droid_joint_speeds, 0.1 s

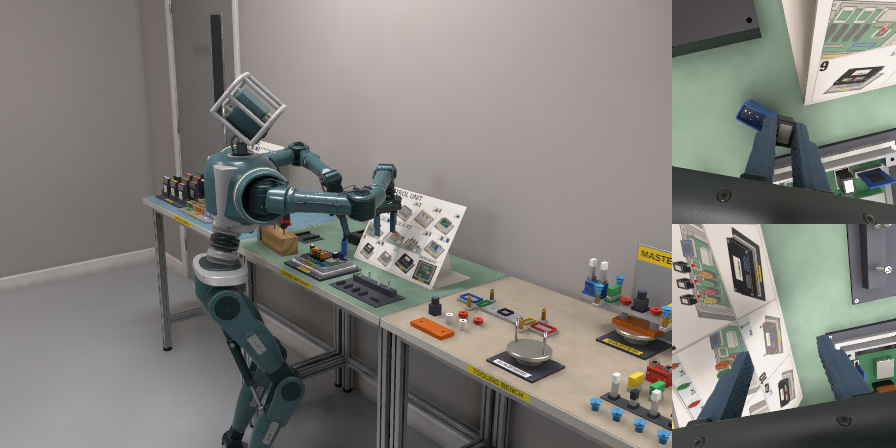R joints 87 33 -81 91 -92 98 -51, 498 -141 153, 0 0 -100, -95 -31 0, 60. L joints 94 30 -100 116 -106 79 -100, 426 67 100, 26 -3 -97, -13 -99 0, 15. Torso joints 406. Base. Camera -420 -2356 880, 30 91 -28, 95 -32 0

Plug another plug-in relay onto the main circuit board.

[0.00, 0.00, 0.00, 0.01, 0.00, 0.00, 0.01, 0.46, -0.15, -0.74, 0.01, 0.18, -0.08, 0.54, 1.96, 0.93, 0.000, 0.000, 0.000, 0.00]
